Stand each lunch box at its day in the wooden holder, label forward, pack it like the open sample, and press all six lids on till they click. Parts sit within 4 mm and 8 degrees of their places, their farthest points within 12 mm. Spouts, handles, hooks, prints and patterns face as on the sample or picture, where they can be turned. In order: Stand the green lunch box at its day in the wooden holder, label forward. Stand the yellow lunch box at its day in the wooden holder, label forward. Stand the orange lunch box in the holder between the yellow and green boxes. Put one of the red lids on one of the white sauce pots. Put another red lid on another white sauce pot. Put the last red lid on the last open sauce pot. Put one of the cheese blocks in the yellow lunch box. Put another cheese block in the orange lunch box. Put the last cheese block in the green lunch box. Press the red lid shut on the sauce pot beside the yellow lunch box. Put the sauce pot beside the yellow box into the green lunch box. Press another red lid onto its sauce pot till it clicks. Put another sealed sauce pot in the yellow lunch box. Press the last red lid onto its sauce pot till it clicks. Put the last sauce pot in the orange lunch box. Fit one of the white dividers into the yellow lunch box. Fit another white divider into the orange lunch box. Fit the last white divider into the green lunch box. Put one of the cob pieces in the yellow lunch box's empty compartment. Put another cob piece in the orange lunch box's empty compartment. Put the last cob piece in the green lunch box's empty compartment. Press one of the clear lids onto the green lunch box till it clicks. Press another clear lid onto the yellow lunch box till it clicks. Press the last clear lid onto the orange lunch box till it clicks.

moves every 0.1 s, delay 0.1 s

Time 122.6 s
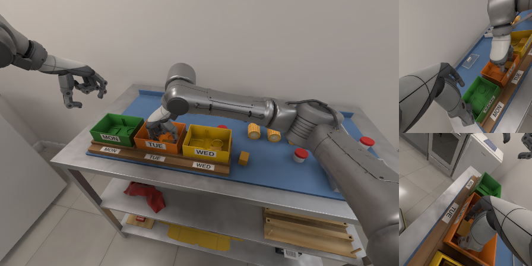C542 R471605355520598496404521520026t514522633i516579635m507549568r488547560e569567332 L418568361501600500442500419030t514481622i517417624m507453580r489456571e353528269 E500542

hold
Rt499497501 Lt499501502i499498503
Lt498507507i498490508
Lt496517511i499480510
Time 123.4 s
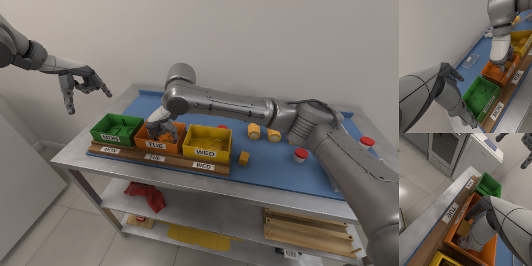C542 R471605355520598496404521520027t514521634i516579635m507549568r488547560e569567332 L418568361501600500442500419069t509507634i516388634m507453580r489456571e353528269 E500542

hold
hold
R502494499
R502487499
R502475499
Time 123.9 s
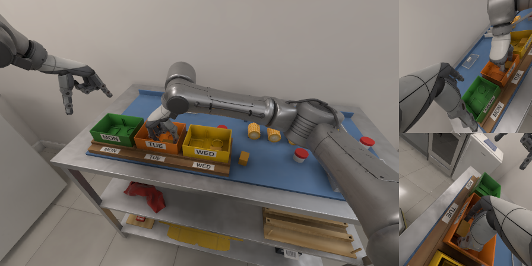C542 R471604355520598496404521520027t514521634i516579635m507549568r488547560e569566332 L418568361501600500442500419072t509510633i517389635m507453580r489456571e353528269 E500542

R502464498t500499500m500499502r500499502 Lt500497500i499501500
R514465499500502500500t500501500i500501500m500499506r500498505 L507498498500499500500t501494501i500504501
R532472501501506501500t500502500m500498508r500499506 L515497497t502492500i500507500
R547480502501509503500m500499508r501499506 L529499495501499499500t502491500i500507499
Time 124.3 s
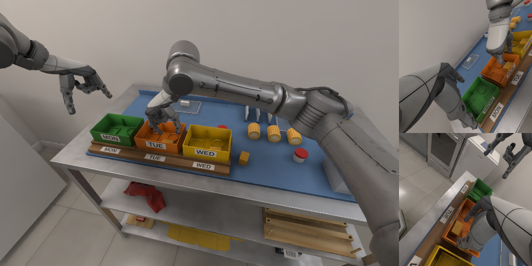C542 R476591355520598496405520522028t513519634i516580635m507547572r489545564e571559333 L420568361501600500443500418065t509505634i516395636m507453580r489456571e353528270 E500542

R553485502500510503500m500500506r501499505 L542503493502498499500t502490500i500507499
R554487502500510502500r500498504 L550506492502497499500t502490500i500507499
R553488502501510502500 L552508492502497499500t502489500i500508500
R553489502501510502500 L554508491502498499500t502490500i500510500
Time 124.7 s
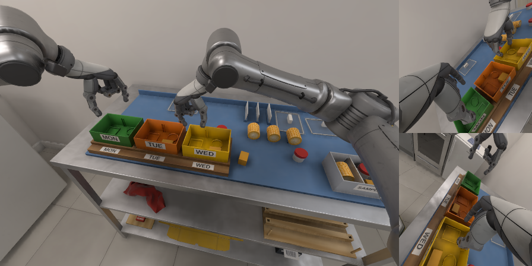C542 R497584356515599495408516537027t514521634i516580635m507547579r489543570e591558328 L438570359502600502445503416047t512492634i516405635m507453580r489456571e355531277 E500542

R553489502500510502500m500500501r500500501 L555508491503498498500t501496500i500506500e520513538
R554488502500510502500 L556508491503497498500t501497500i500505500e523513540
R554488502501510502500 L555509491502497498500t500497500i500504500m500500499
R553488502501510502500 L555508491502497499500t500503500i500501500m499500500
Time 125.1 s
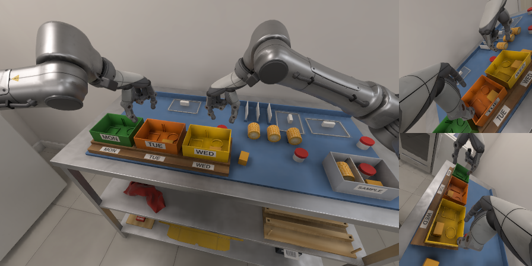C542 R520579358510599495414511550027t514521634i516580635m507547580r489543571e611557318 L461574355504600506449507414035t513485634i516413635m507453580r489456571e363536293 E500542

R553488502501510502500 L555509491502498499500t500500501i500501500m499500500
R553488502501510502500 L555508491502498498500t500496500i500506500m500500499
R552488502502510502500 L555509491503497498500t500501500i499500500m501500500
R552488502502510502500 L554509491503497499500t500500499i500499500e551512537
